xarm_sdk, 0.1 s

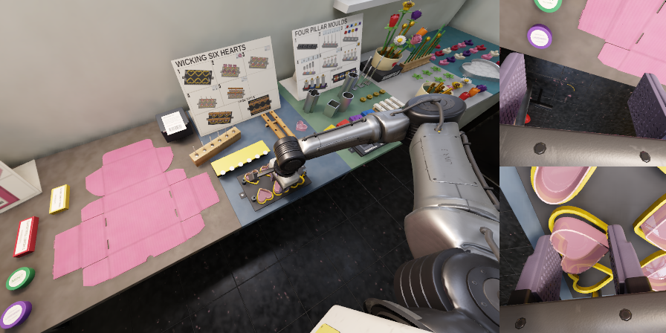R 380 -302 826, 0 0 -100, 99 -17 0, 43. L 620 407 1043, 0 0 -100, 0 -100 0, 94. Camera 215 -42 1399, 42 -32 -85, -61 -79 0
right.set_servo_cartesian([379.8, -301.8, 825.6, -179.8, -0.1, 80.1])
right.set_gripper_position(391)
left.set_servo_cartesian([620.2, 407.3, 1043.3, -180.0, 0.0, 0.1])
left.set_gripper_position(850)

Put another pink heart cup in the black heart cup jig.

right.set_servo_cartesian([379.2, -302.6, 821.6, -179.8, -0.1, 80.0])
right.set_gripper_position(331)
left.set_servo_cartesian([620.1, 407.2, 1043.1, -180.0, 0.0, 0.1])
